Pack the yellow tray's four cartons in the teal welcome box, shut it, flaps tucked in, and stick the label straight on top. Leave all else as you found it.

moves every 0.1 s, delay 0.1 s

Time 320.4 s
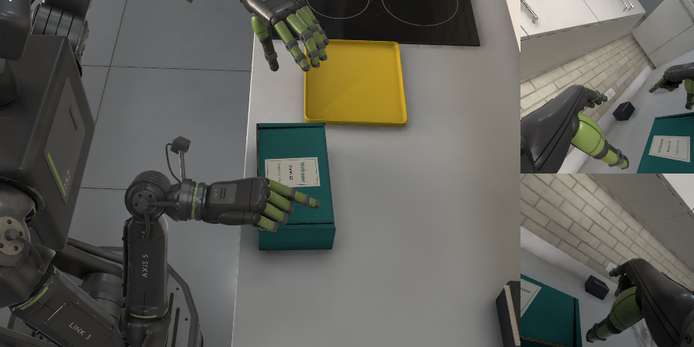C554 R516720386575566496566425491071t515488623i515604624m506544574r490540566l479539560e450763340 L515691450538575446456566561096t515512623i521396625m504394625r487393621l472397603e432666542

R526488458498499501500 L500495506
R525489462498499501500 L500498500
R520490470498499500500
R513493481
R505496492
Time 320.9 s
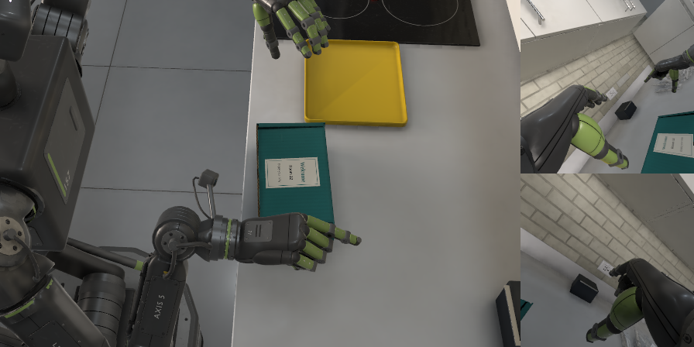C554 R528714368574567495567426495071t515488623i515604624m506544574r490540566l479539560e449756327 L515690451538576446456566561096t515512623i521396625m504394625r487393621l472397603e432666542

R500499498
hold
hold
hold
hold
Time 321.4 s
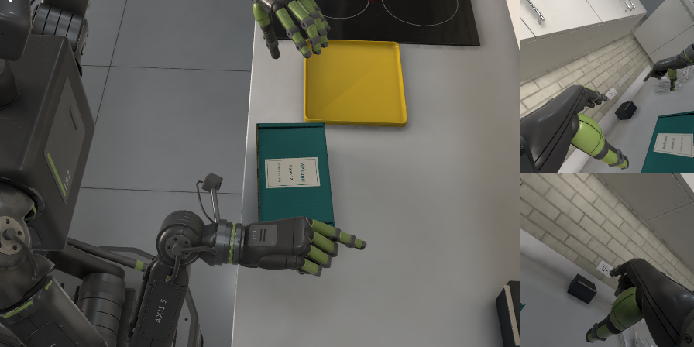C554 R528714368574567495567426495071t515488623i515604624m506544574r490540566l479539560e448756326 L515690451538575446456566561096t515512623i521396625m504394625r487393621l472397603e432666542

hold
hold
hold
hold
hold
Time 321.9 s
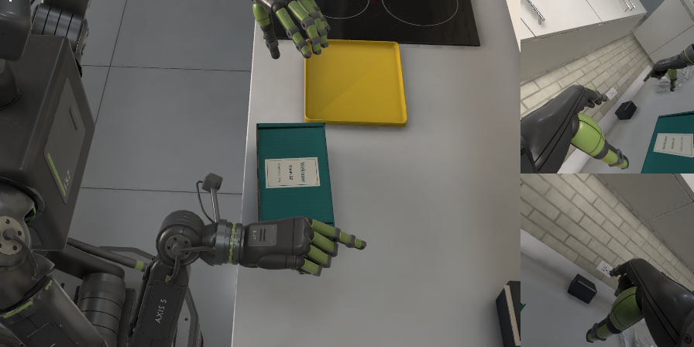C554 R528714368574567495567426495071t515488623i515604624m506544574r490540566l479539560e448756327 L515690451538575446456566561096t515512623i521396625m504394625r487393621l472397603e432666542

hold
hold
hold
hold
hold
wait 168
done
